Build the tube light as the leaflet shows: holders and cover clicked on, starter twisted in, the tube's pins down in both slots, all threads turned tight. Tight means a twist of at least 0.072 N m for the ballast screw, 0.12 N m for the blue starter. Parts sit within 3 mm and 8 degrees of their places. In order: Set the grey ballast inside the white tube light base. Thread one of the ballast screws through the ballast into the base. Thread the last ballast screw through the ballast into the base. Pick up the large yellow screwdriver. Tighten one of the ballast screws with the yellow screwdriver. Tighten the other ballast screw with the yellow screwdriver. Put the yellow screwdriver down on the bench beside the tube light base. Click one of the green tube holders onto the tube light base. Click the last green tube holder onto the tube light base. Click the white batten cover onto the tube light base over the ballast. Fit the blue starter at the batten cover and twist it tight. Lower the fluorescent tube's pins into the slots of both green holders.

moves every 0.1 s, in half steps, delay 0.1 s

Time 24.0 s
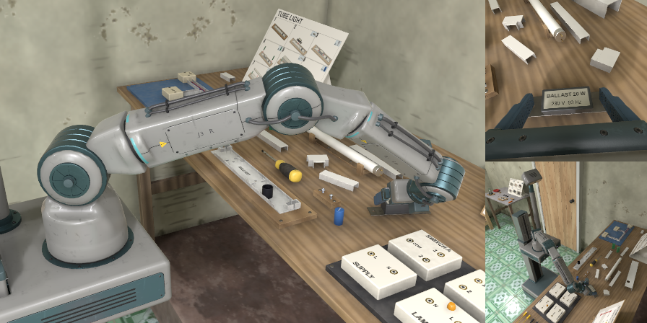C526 R592660532493564576600500510100e522578473

hold
hold
R500500500500500500460
R500500498500500500460
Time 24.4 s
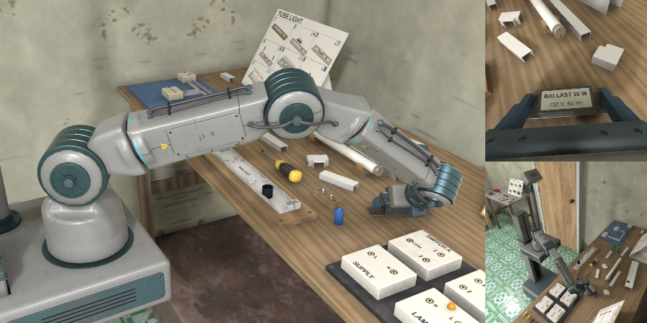C526 R592662534493564576600500510100e523580473

R500500500500500500460
R500500500500500500490
R500500500500500500490
R500500500500500500490
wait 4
R500496500
R500490500
R500482500
